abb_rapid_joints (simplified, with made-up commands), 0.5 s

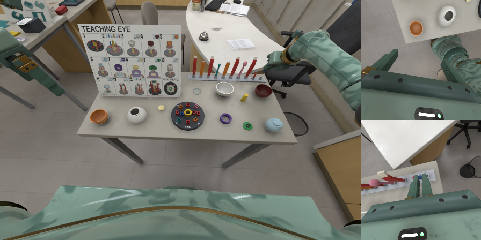R joints 81 44 -66 56 84 -66 30, 724 -422 93, 58 -1 -82, -1 -100 0, 8. L joints 136 76 -103 120 158 -133 70, 382 361 269, 0 0 -100, -41 -91 0, 110. Torso joints 280. Base. Camera 158 2 479, 52 2 -86, 4 -100 0
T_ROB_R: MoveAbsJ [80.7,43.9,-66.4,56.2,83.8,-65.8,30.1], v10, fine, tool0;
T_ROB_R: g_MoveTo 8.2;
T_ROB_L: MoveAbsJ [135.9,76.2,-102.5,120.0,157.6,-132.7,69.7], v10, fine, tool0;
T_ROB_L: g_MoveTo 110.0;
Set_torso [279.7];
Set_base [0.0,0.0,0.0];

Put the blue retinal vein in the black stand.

T_ROB_R: MoveAbsJ [81.5,50.3,-73.2,90.7,77.1,-78.0,65.5], v300, fine, tool0;
T_ROB_R: g_MoveTo 0.0;
T_ROB_L: MoveAbsJ [136.2,76.1,-102.5,120.0,157.9,-133.0,69.9], v10, fine, tool0;
Set_torso [278.4];
Set_base [0.0,0.2,0.0];
